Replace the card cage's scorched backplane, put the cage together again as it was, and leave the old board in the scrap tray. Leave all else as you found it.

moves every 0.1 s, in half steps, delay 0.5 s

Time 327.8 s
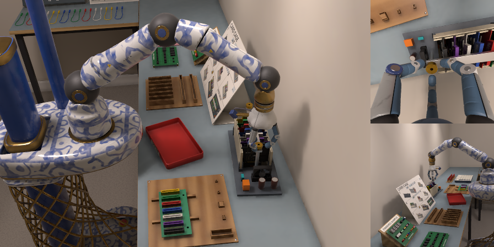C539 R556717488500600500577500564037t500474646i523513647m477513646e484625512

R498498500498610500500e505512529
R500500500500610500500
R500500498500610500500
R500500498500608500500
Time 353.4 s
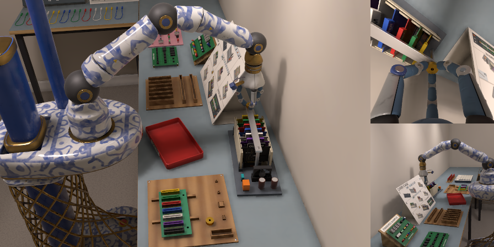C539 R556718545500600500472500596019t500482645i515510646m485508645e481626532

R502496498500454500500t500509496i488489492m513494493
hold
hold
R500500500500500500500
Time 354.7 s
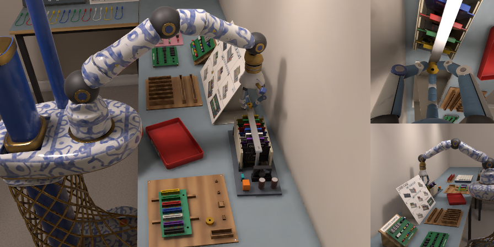C539 R556718545499600500403499524019t500482645i515510646m485509645e483626526

R500500500500610500500m500500499
R500500500500610500500
R500500500500610500500
R500500500500610500500t500501500
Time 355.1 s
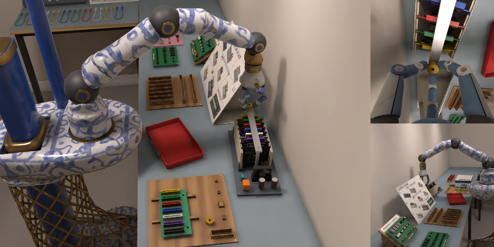C539 R556717545500600500410500543023t500481645i518511647m483510646e482626527

R500500500500610502500e495508530
R500500500500610502500
R500500500498610500500i499500500
R498500500498610500500
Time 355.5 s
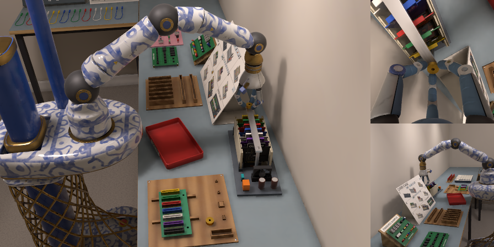C539 R556717545500600500466500594025t500480645i518511646m483510645e481626531

R498500500500610500500t500500499
R500500498500610500500
R500500498498610500500
R500500500498604500500t500497502i499499501m499500502
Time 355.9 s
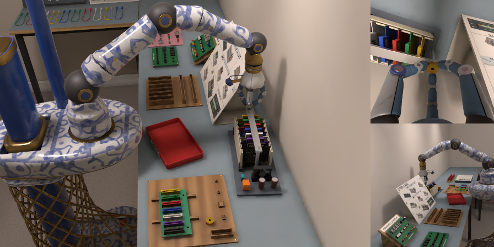C539 R556717545500600500543500590024t500480646i518511646m483510645e480627537

R500500500500568500500t500497502i501500501m501499502
R500498498500528500500t500497501
R500498500500500500500t500503499i496497498m503498498
R500498500500480500500t500509497i489493495m509495495e498500502
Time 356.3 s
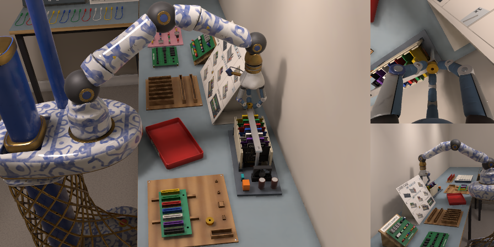C539 R556717545500600500595500532025t500480645i518511646m483510645e479629541

R500500500500442500500t500504500i497498500m499500500
R498500500500406500500t500499501i500499500m500500501
R500498500502388500500t500504499i494495497m506497498
R500500498502386500500t500509496i488491493m514493493
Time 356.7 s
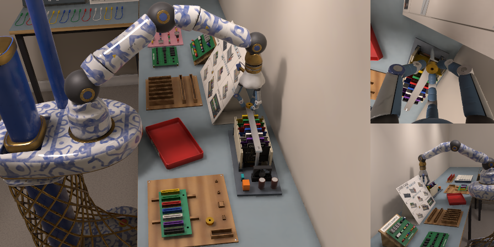C539 R556717545500600500600500493026t500477647i518511647m484510647e479629543

R500500498500386500500t500511494i485489491m515492491
R498498500500384500500m513492492e504494482
R498498500500384500500
R498498498500384500500i487489492
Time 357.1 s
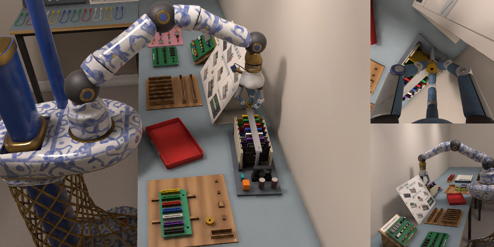C539 R556717545500600500592500540023t500480646i516511646m484509646e479628540

R500498498500384500500m513493493
R500498498500386500500
R500498496500386500500
R500498496500384500500
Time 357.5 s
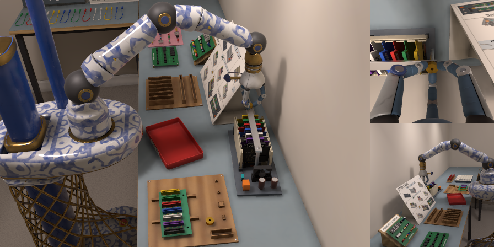C539 R556717545500600500533500594019t500481645i514510646m486508645e480627535

R502498498500386500500e506500480
R502498498502394500500
R502498498502432500500
R504498496500472498500
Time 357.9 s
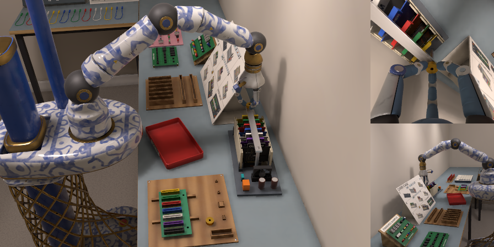C539 R556717545500600500453500588019t500481645i514510646m486508645e482626530

R504498498t500509496i487488491
hold
R500500500500500500500
hold
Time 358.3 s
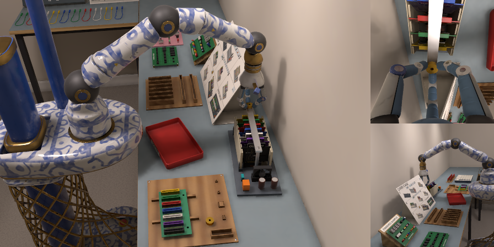C539 R555717545499600500405499530019t500481645i515510646m486509645e483626525

hold
hold
R500500500500500500500
hold
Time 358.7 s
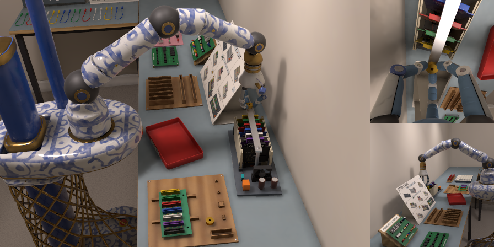C539 R555717545500600500403500524019t500481645i515510646m486509645e483626525

hold
Rt500510496i488488492
Ri488490493
R502498498t500505498i494495497m506497497
R504498498500496500500t500500499i500501500m499500500
R504498498500510500500t500499500i500501500m499500500
R504498498500534500500t500498500i501500500m499500500
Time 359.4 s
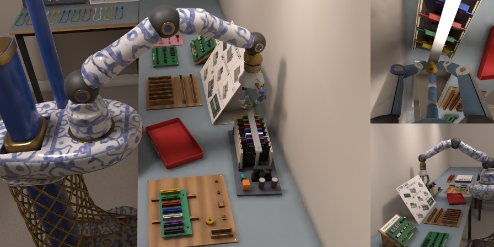C539 R555717545500600500403500524019t500481645i515509645m487508645e482626525

R502500498500564500500
R500500500500590500500t500499500i500499499
R500500498498606500500t500501500m500498499
R500500500498610500500
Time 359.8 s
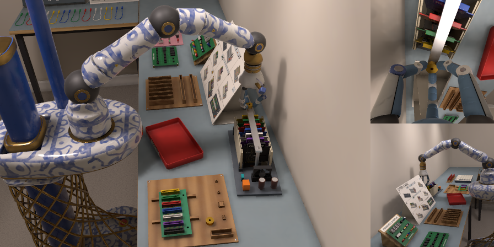C539 R556717545500600500403500523022t500480645i516511646m485509646e483626525

R500500500500610500500
R500500500500610500500i498500499
R500500498500610500500m501498499e493504530
R500500498498610500500i499500500m501499500
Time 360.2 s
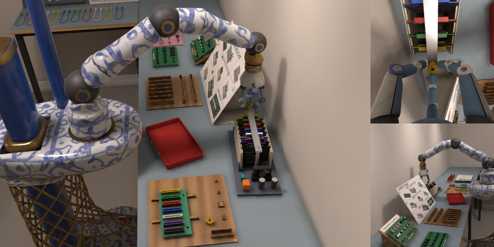C539 R556717545500600500426500568025t500478645i518510646m484510646e482626529

R500500500498610500500m501500500
R500500498500610500500i498500500
R500500498500610500500i499500500
R500500500500610500500
